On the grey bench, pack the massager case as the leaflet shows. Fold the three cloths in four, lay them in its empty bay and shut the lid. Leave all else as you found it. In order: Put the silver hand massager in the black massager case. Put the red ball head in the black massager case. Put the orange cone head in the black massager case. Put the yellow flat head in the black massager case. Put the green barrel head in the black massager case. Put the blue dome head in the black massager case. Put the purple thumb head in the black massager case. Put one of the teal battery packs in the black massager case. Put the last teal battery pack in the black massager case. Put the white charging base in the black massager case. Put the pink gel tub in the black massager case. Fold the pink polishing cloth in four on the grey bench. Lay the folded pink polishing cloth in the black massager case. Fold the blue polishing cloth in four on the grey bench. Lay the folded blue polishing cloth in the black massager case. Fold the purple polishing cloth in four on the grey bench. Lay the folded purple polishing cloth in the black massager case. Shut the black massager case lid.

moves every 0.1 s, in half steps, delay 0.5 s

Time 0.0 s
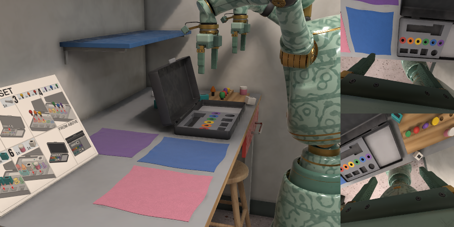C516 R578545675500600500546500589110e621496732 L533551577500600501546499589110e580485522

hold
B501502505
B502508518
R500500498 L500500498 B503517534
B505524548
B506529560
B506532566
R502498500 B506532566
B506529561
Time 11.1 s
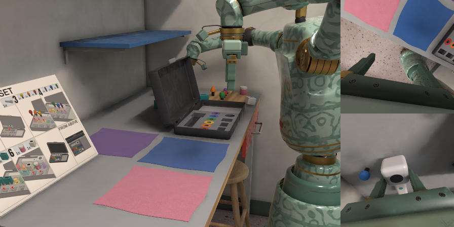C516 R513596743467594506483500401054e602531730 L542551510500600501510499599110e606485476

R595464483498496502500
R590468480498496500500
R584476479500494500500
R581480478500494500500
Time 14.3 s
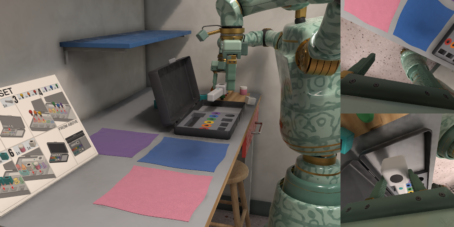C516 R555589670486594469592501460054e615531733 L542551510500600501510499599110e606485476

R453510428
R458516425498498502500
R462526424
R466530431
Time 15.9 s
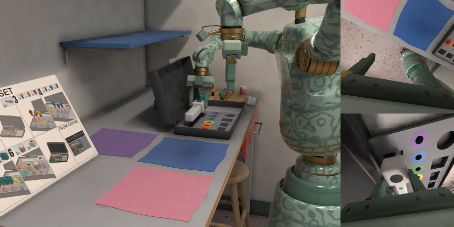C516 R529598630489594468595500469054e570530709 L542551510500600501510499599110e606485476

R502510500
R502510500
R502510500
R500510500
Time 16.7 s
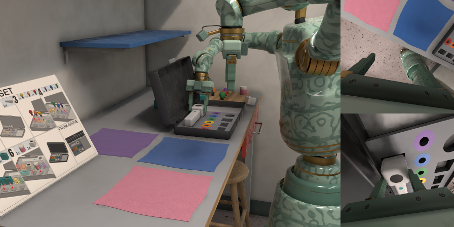C516 R528604630489594468595500469054e570533708 L542551510500600501510499599110e606485476

R500502500
hold
hold
R500502500500500502510
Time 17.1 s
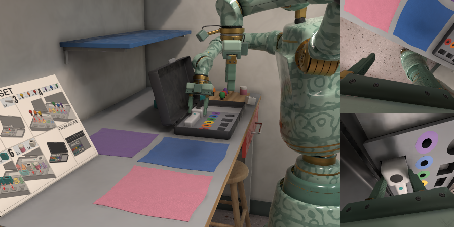C516 R528607630489594468595500469054e569534707 L542551510500600501510499599110e606485476

R500500500500500502509
hold
R500498500
R501484504
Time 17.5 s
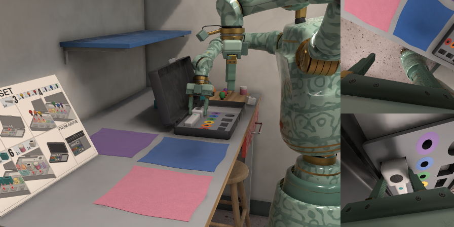C516 R528607630490594467595500469054e569534707 L542551510500600501510499599110e606485476

R503466505500500500500
R506450511
R509448515
R508468511
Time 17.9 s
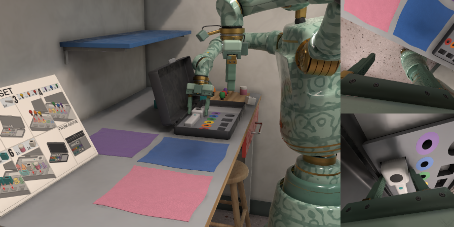C516 R528607630489594468595500469063e569534707 L542551510500600501510499599110e606485476

hold
hold
hold
R519488535504500499497
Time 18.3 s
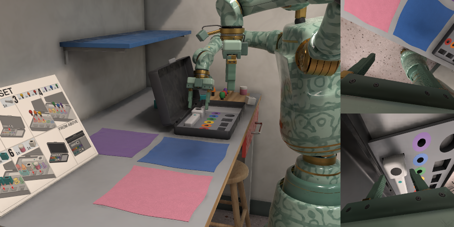C516 R529598632489594468595500469063e572529710 L542551510500600501510499599110e606485476

R538478570509500496500
R545476583511500496500
R545480583513500495500
R543482583513500495500
R543486583513500495496
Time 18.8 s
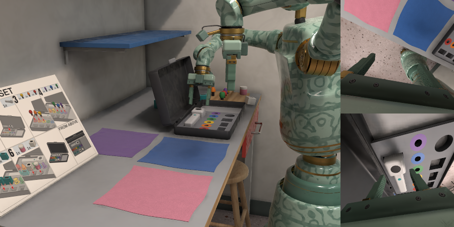C516 R530596633489594468595500469063e575528712 L542551510500600501510499599110e606485476

R544490585513500495500
R544492585513500493500e567496531
R541496584511500496500e569502527
R541500584511500496500
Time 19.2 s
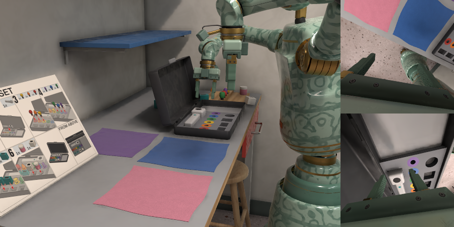C516 R539592651492597476595500469060e588524722 L542551510500600501510499599110e606485476

R542504586509500496500
R540506586509500496497
R539508584509500496500
R537512584509500496500
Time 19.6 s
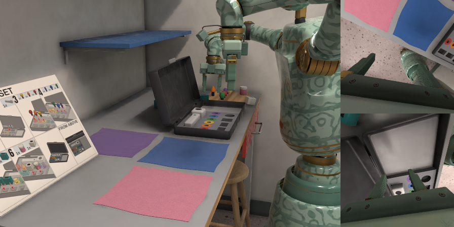C516 R548590669495599485595500469056e604525729 L542551510500600501510499599110e606485476

R538516586509500496500
R538518586509500496500
R538522588509500496500
R534522581509500496497
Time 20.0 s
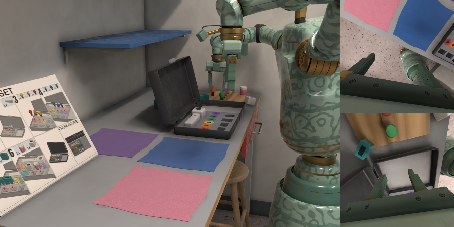C516 R556591688497600491595500469053e620531733 L542551510500600501510499599110e606485476

R522514551
R508504519
hold
hold
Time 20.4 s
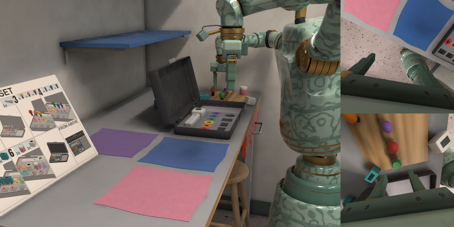C516 R564594706499600497595500469053e634538734 L542551510500600501510499599110e606485476

hold
hold
R500512502
R500524502500500500497
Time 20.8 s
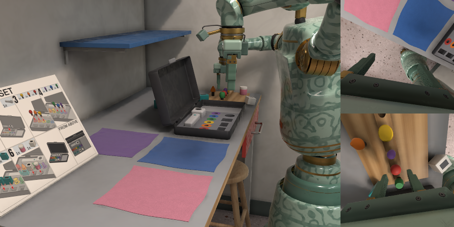C516 R568597715500600500595500469050e638540733 L542551510500600501510499599110e606485476

R501528504
R499526504
R501528504
R500526502
R500514502
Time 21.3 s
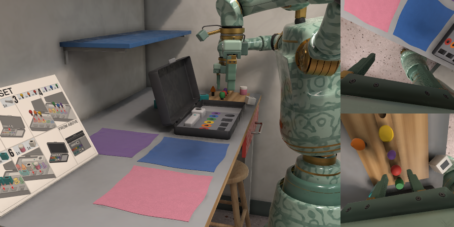C516 R568599715500600500595500469050e638540733 L542551510500600501510499599110e606485476

R500504500
hold
R502498500500500502460
R500498500500500502460
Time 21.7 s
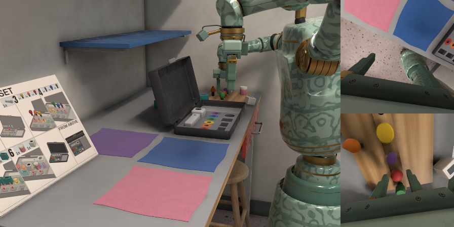C516 R568605716500600500595500469047e637540733 L542551510500600501510499599110e606485476

R500500500500500500464
hold
hold
hold
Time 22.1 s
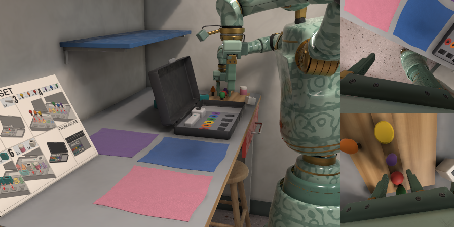C516 R568606716500600500595500469037e637540733 L542551510500600501510499599110e606485476

R502488500
R502476500
R500466500
R499456496
R497438474
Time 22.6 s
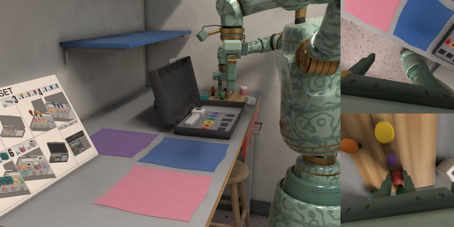C516 R568606716500600500595500469028e637540733 L542551510500600501510499599110e606485476

R492426451
R489444433
R485474425
R481488416
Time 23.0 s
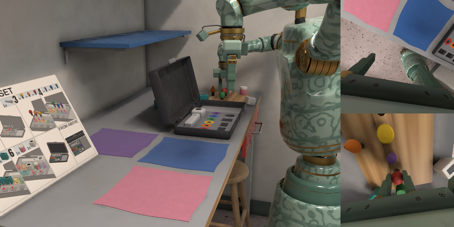C516 R568600716500600500595500468028e638540733 L542551510500600501510499599110e606485476

R478492409
R477494403e415462493
R476496399e407458482
R473496395
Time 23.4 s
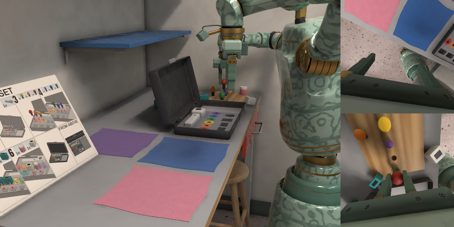C516 R566588704500600501595500469028e630535734 L542551510500600501510499599110e606485476

R473498393
R471498394
R471498396
R471498396
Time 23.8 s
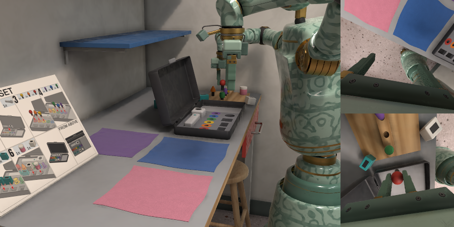C516 R561586685500600501595500469028e612527732 L542551510500600501510499599110e606485476

R469500398
R470502400e418492427
R470504402
R470504400
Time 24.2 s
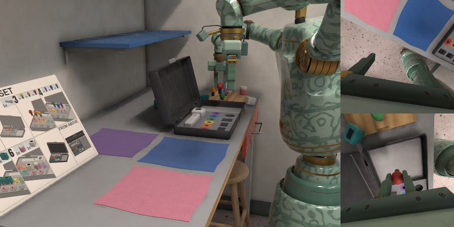C516 R555586662500600501595500469028e588522722 L542551510500600501510499599110e606485476

R470506400
R468508400498500502500
R468510400
R469512404
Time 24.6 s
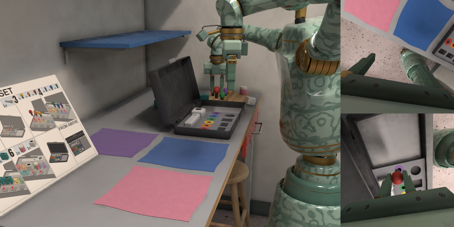C516 R549586640501600501595500469028e569520705 L542551510500600501510499599110e606485476

R469512404
R469516406
R470522410
R470536412
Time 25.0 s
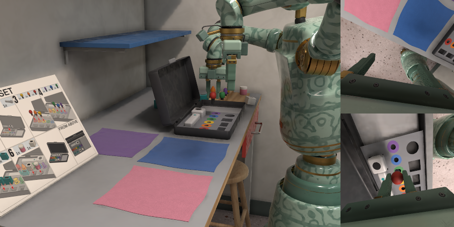C516 R542588618500600501595500469028e557522685 L542551510500600501510499599110e606485476

R472544422
R482530453
R493512485
hold
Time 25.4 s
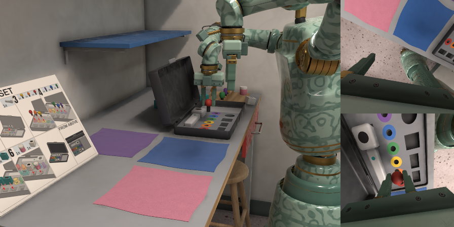C516 R536591598501600501595500469028e551525665 L542551510500600501510499599110e606485476

hold
R500506500
R502510502
R502514502
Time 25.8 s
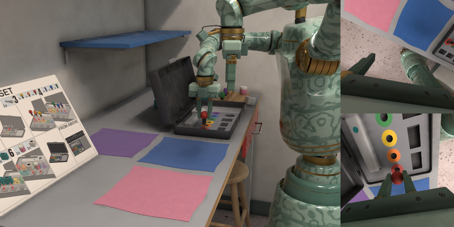C516 R531598584500600500595500469028e550530653 L542551510500600501510499599110e606485476

R500516502
R500516500
R502514500
R502512500
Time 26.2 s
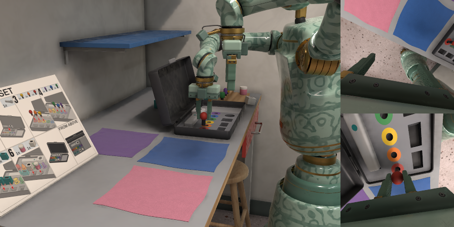C516 R531599585500600500595500469028e550530654 L542551510500600501510499599110e606485476

R500516502
R500514502
R500512500
R500512500
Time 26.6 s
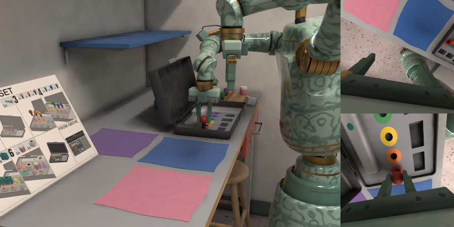C516 R531602585500600500595500469028e550533653 L542551510500600501510499599110e606485476

R500508500
R502504500
hold
hold
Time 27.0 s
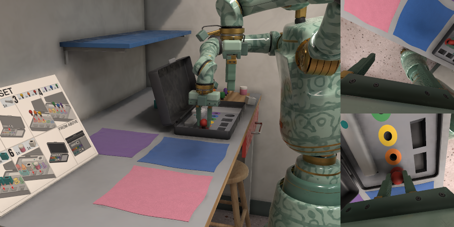C516 R531605585500600500595500469028e550535653 L542551510500600501510499599110e606485476

R502502502500500500512
R502500502
hold
R500496500
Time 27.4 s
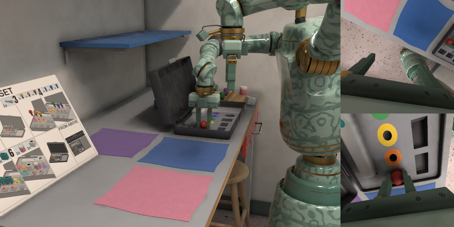C516 R531607585500600500595500469028e550535653 L542551510500600501510499599110e606485476

R500478500
R500460500
R502448500
R502450500
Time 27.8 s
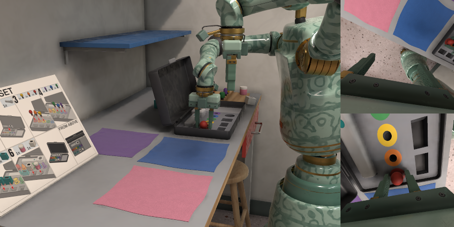C516 R531607585500600500595500469040e550535653 L542551510500600501510499599110e606485476

R502468500
R500488500
hold
hold
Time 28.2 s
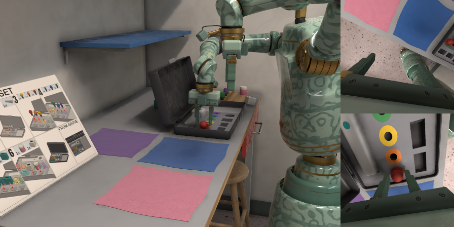C516 R531601585500600500595500469040e550531654 L542551510500600501510499599110e606485476

R512482538500500500503
R519464576500500500505
R525466593
R527478595500500498506
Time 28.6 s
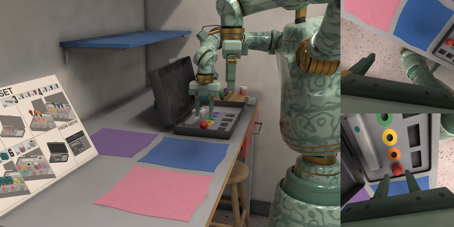C516 R531595585500600500595500469040e550528654 L542551510500600501510499599110e606485476

R527486595
R529490596
R530492598
R530492598
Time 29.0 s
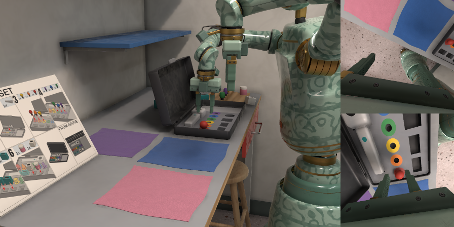C516 R534591595499600500595501469040e552524668 L542551510500600501510499599110e606485476

R532494598
R532494598
R532494600502500500503
R533496602
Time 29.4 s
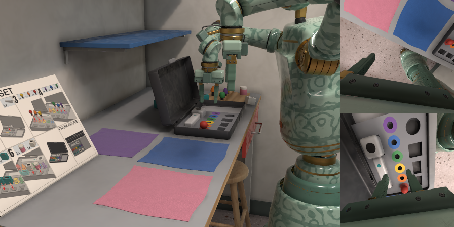C516 R539588616500600499595500469046e558521688 L542551510500600501510499599110e606485476

R532496600
R532496598
R530498598
R530498598
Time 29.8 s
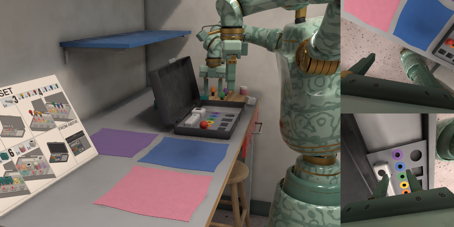C516 R546587637499600499595500469046e571520707 L542551510500600501510499599110e606485476

R528498598502500498503
R525500597
R520502598
R514502601
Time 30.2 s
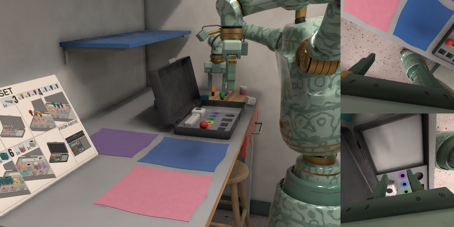C516 R552586658499600499595501469049e590522723 L542551510500600501510499599110e606485476

R508502602
R504504603
R499506606
R494508605
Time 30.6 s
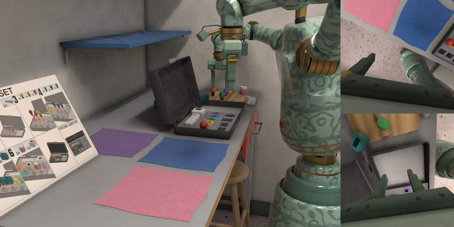C516 R558586679500600499595500469052e611527732 L542551510500600501510499599110e606485476

R494508603
R492510604
R494514601
R493518599
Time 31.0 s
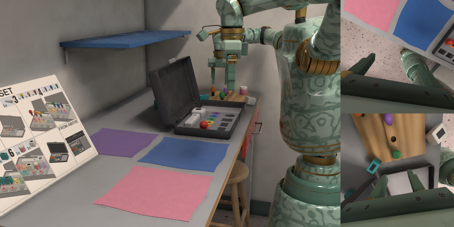C516 R559587702500600499595500469052e625533734 L542551510500600501510499599110e606485476

R494530595
R494540585
R496530552
R500510518
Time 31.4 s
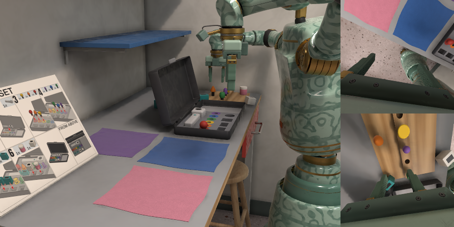C516 R557589724500600499595499469052e629535734 L542551510500600501510499599110e606485476

R501500504
hold
R500502502500500500497
R502510500
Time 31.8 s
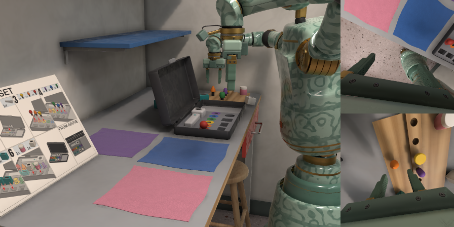C516 R556596742500600499595499469052e628535734 L542551510500600501510499599110e606485476

R502520500
R502526500
R502526500
R502526500
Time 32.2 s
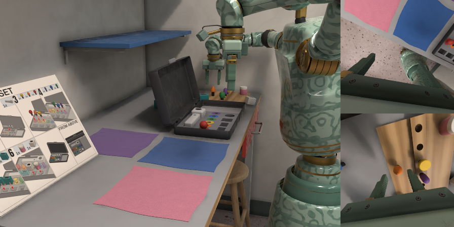C516 R556596743500600500595500469051e628535734 L542551510500600501510499599110e606485476

R502526500500500502497
R502526500
R502524500
R502514500
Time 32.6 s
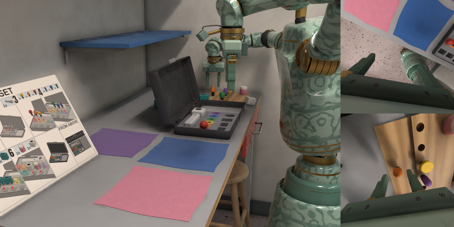C516 R556601743500600500595500469049e627536734 L542551510500600501510499599110e606485476

hold
hold
R500498500500500500460
R500498500500500500460
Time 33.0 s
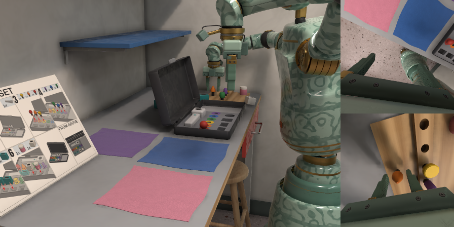C516 R557607743500600500595500469046e627536734 L542551510500600501510499599110e606485476

R500500500500500500460
R502500500500500500490
R502500500500500500490
R500500500500500500490
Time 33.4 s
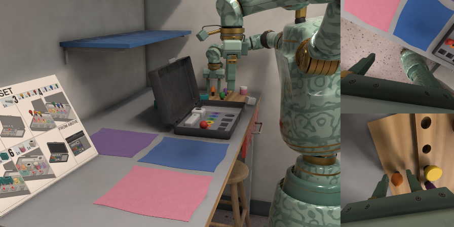C516 R557608743500600500595500469046e627536734 L542551510500600501510499599110e606485476

R500500500500500500490
R500500500500500500490
hold
hold
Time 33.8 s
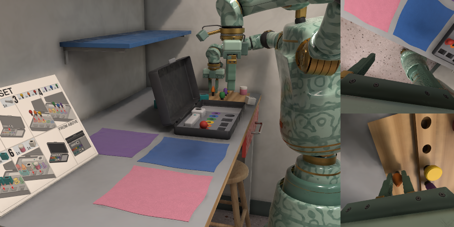C516 R557608743500600500595500469022e627536734 L542551510500600501510499599110e606485476

hold
R500488500
R500476500
R502466500
R501456496
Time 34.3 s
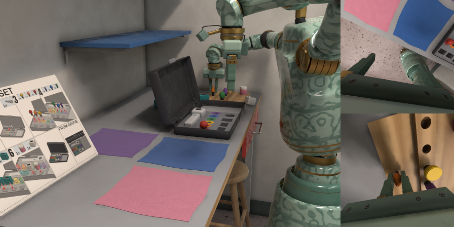C516 R557608743500600500595500469019e627536734 L542551510500600501510499599110e606485476

R503436475
R507422452
R508438437
R506464429
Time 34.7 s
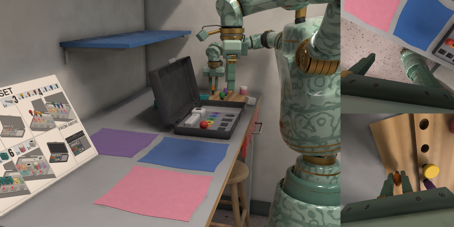C516 R557604743500600500595500469019e628536734 L542551510500600501510499599110e606485476

R505486424
R504494416
R502494410
R503496404
